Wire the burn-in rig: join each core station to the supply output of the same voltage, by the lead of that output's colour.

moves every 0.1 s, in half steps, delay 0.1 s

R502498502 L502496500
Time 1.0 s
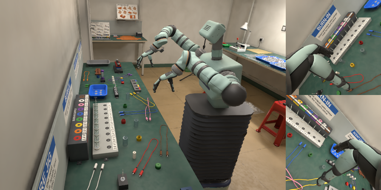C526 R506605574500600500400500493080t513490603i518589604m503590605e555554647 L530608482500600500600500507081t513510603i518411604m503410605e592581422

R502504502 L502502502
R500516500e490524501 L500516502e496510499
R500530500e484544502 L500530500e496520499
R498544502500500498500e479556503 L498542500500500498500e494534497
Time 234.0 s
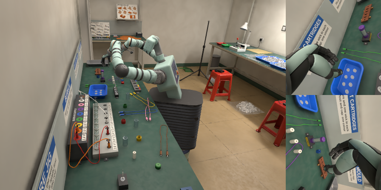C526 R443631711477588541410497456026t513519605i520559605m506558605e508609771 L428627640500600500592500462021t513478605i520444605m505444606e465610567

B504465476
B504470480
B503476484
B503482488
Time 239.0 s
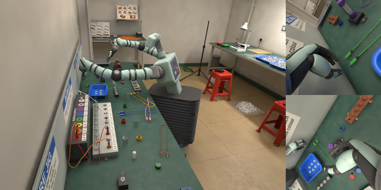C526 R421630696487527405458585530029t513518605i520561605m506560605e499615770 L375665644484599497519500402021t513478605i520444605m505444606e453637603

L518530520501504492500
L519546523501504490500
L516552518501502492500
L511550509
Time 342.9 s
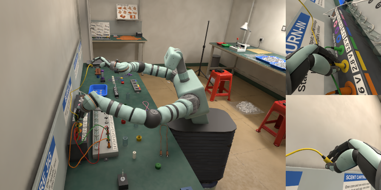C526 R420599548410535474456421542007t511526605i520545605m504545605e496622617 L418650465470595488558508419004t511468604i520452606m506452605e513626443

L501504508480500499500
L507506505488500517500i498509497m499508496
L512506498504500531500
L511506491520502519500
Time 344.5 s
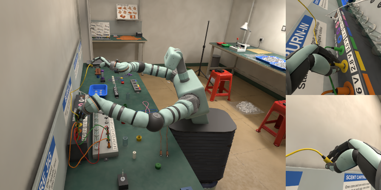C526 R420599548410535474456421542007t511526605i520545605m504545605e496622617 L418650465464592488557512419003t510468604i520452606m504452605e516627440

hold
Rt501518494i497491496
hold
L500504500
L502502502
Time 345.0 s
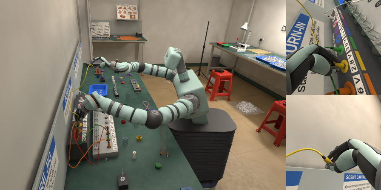C526 R420599548410535474456421542006t511526605i519545605m504545605e496622617 L418650465465593486557510419003t510468604i520452606m504452605e516627441

Ri499492497 L502498502
L502498502t504490496i499505497m501504497
Lt503501499i499498499m501497499
Lt502508500i500494499m501493500
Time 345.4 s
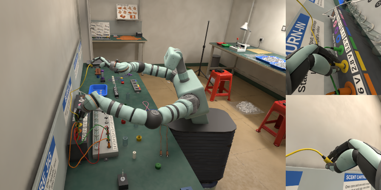C526 R420600548410535474456421542007t511526605i519546605m504545605e496622617 L418650465466593486557509419004t511468604i521451605m505452605e516626440

Lt502509501i500494500m501493501
Lt501508501i500495500m500494501
Lt500503500i500498500
Lm500498500
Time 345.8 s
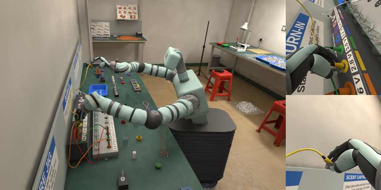C526 R420599548410535474456421542007t511526605i519546605m504545605e496622617 L418650465466593486558509419020t513477604i520445605m505444605e516626440

hold
hold
L502490502
L501482504
L501478506
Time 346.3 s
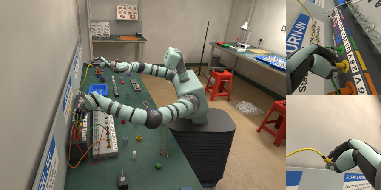C526 R420599548410535474456421542007t511526605i519546605m504545605e496622617 L418649465466593486557509419020t512476604i520445605m505443605e515626441

L501480504m500501500
L502486502
hold
hold
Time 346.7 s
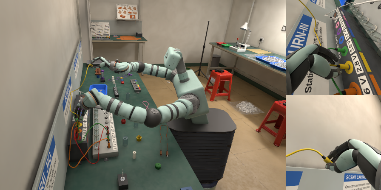C526 R420600548410535474456421542007t511526605i519546605m504545605e496622617 L418646465466593486557509419019t512477604i520445605m505445605e515625442

Lt500499501i500501501m500503500
Lt500496501i500504501m500505500
Lt500496500i500505500m500505500
Lt500494500i500507500m500505500
Lt500494500i500507500m500505500
Lt500495500i500506500m500505500
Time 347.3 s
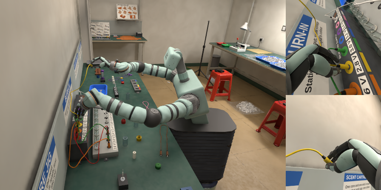C526 R420600548410535474456421542007t511526605i519546605m504545605e496622617 L418647465466593486557509419008t513472605i520451606m506451605e515625442

Lt500494500i500507499m500506500
Lt500497500i500507499m500506500
Lt500500499i499502499m500506499
Lt501496499i499502499m500503499
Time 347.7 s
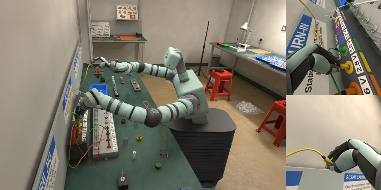C526 R420599548410535474456421542007t511526605i519546605m504545605e496622617 L418646465466593486557509419000t512468605i521457606m506457606e515625442

Lt501491498i498503499m499503498
Lt502486496i498506498m499504497
hold
L502502502
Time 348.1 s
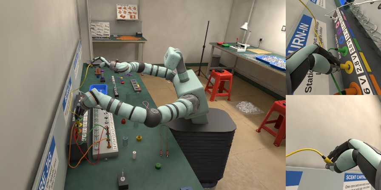C526 R420600548410535474456421542007t511526605i519546605m504545605e496622617 L418646465466593486557509419000t512466605i520457606m505459605e515625442

L502504500
L502504500t502488496m500504498
Li498507498
L500504500
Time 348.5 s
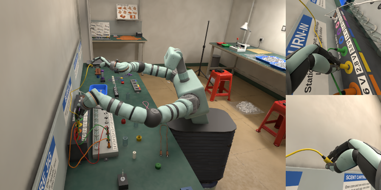C526 R420599548410535474456421542007t511526605i519546605m504545605e496622617 L418647466465593486557510419000t512466605i521457606m505459605e515625442

hold
hold
L501508496t502487496m499505498
L501512494
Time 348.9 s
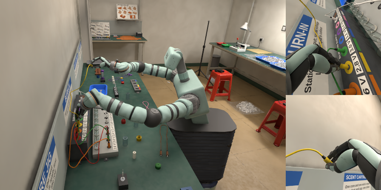C526 R420599548410535474456421542007t511526605i519546605m504545605e496622617 L418647465465593487557510419000t511465605i521457606m506459605e515625442

L501516494
L499522494i497507497
L495524491
L491524493
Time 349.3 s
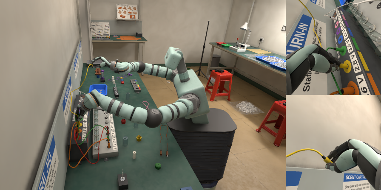C526 R420599548410535474456421542007t511526605i519546605m504545605e496622617 L418648465465593487557510419000t511465605i520456606m505459605e515626441

L493522495
L496524498
L501526496
L503526492
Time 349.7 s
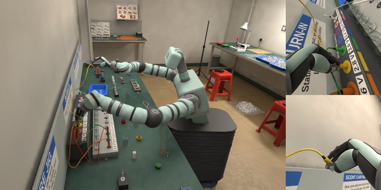C526 R421599548410535474456421543007t511526605i519546605m504545605e496622617 L418648465465593487557511419000t511466605i520456606m505459605e515627441

L501528490
L498528486
L494530487
L491530491
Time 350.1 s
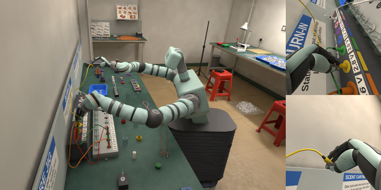C526 R421599549410535474456421543007t511526605i519546605m504545605e496622617 L418648465464593487557511419000t510465605i520456606m505459605e515627441

L493530493
L495528493
L497520494
L499512496
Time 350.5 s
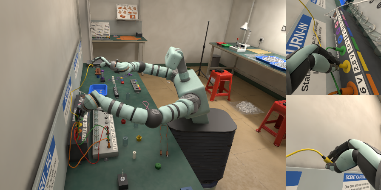C526 R420599549410535474456421543007t511526605i519546605m504545605e496622617 L418648465465593487557511419000t510465605i520456606m505459605e515627441

L499504496
L500496498
L502492500
L502488500
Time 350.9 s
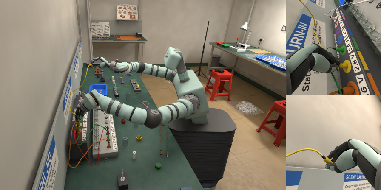C526 R420600548410536474456421542007t511526605i519546605m504545605e496622617 L418648465466593487557509419000t512465605i520456606m505459605e515626441

hold
L504488502
hold
hold
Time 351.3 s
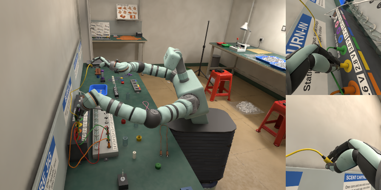C526 R420599548410535474456421542007t511526605i519546605m504545605e496622617 L418647465466593486557509419000t512464605i520457606m505459605e515625441

hold
Lt501490497i499507498
Lt501493497i499505498m500502498
Lt501502499i500497500m500494500
Lt500512500i501487501m500485501
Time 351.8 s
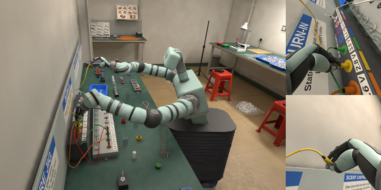C526 R420599548410535474456421542007t511526605i519546605m504545605e496622617 L418647465466593486557509419000t513464605i521458606m505459605e515625441

Lt500516500i500485500m500483501
Li500485499m500484500
Li499492499m500492500
Li499497500
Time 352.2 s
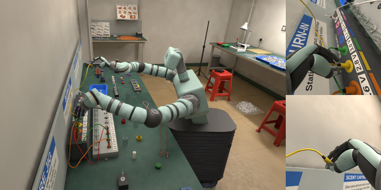C526 R420599548410535474456421542007t511526605i519546605m504545605e496622617 L418646465465593486557509419024t513478604i521442605m505441605e515625441

Li499500500
Li500501500
Lm501500500
L504496502
L506490503m500501500
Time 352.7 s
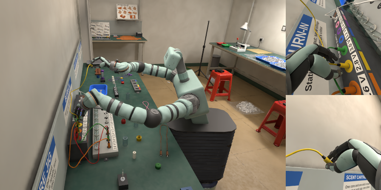C526 R420599548410535474456421542007t511526605i519546605m504545605e496622617 L418647465466593486557509419027t513480604i520441605m506440605e515625441

L509476505
L515460508
L519442510
L521422513502498498500e496464514
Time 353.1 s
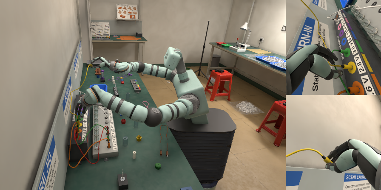C526 R420599548410535474456421542007t511526605i519546605m504545605e496622617 L420639466465593486557509419026t513480604i520441605m505441605e516622441

L523416523507490495500t500502500i500498500m500498500
L525420540511480489500
L525432558516470482500
L525446572523462477500
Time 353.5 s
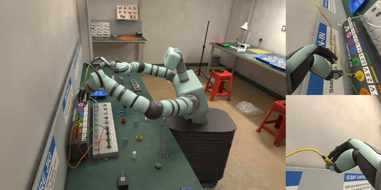C526 R420599548410535474456421542007t511526605i519546605m504545605e496622617 L425622474475596490569510429030t513482604i520439605m505439605e515612445

R504498502 L526456578527456475500
R506498501 L526460578528454473500
R517500496 L526460580528454473500
R529504492 L526458578528454473500
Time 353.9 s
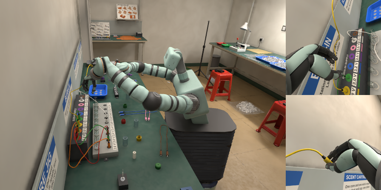C526 R421600547410535474456421542007t511526605i519546605m504545605e496622617 L431614491496600505591506458030t513482604i520439605m505439605e513605451

R542508485e499512494 L526458578528454473500
R553512481e497514490 L526460578528454473500
R559514477e496520485 L528460578528454473500
R560516475498500500500e495526479 L528462578528454473500
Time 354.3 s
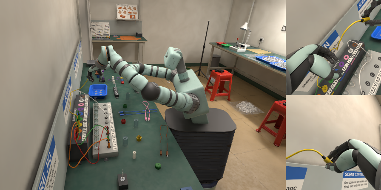C526 R432603543410535474456421542007t511526605i519546605m504545605e495626616 L437605509511596527599491492030t513482604i520439605m505439605e512596460

R560514475e497526477 L527462576527454475500
R557512477e497526477 L527464572525456475500
R549508482e499522480 L524468562523464479500
R534508486e500518484 L517478544516476486500
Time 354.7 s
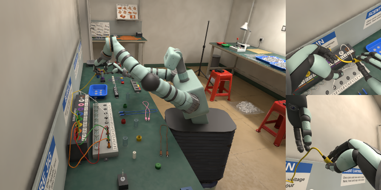C526 R444606538410535473456421543007t511526605i519546605m504545605e495631611 L442598525515586549594472520030t513482604i520439605m505439605e512589470

R519502492e499508490 L509486525509486493500
R508500497 Li500501500
L504498502
L504496501500500500500
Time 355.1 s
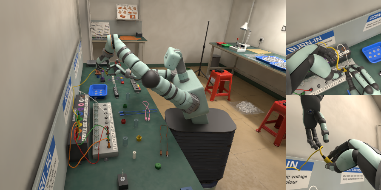C526 R446607537410535473456421543007t511526605i519546605m504545605e495632610 L443596528515583553591468525030t513482604i520440605m505439605e512588472

hold
hold
hold
Rt500518494i499491496m501492496
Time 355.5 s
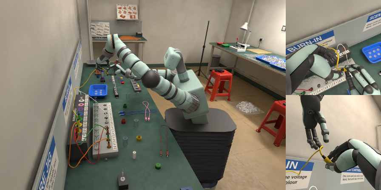C526 R446607537410535473456421543007t511526605i519546605m504545605e495632610 L443596528515583553591468525030t513482604i520440605m505439605e512588472

R502500500 L502498500
hold
Ri498491496m499493497
hold
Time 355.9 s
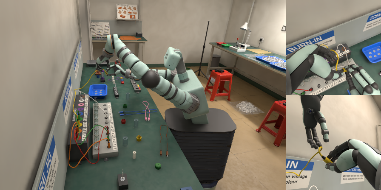C526 R446607537410535473456421543006t511526605i520545605m506546605e495633610 L443596528515583553591468525030t513482604i520440605m505439605e512588472

Li500500501
hold
Li499500500
Li500500499
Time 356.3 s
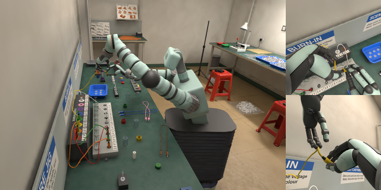C526 R446607537410535473456421543006t510526605i520545605m505546606e495633610 L443596528515583553591468525030t513482604i520440606m505439605e512588472

Rt503519494m500491496 L506502503m500501500
L507510507502498502500
L509520511503494504500
L510530515505490505500e505508476
L512534518506492503500
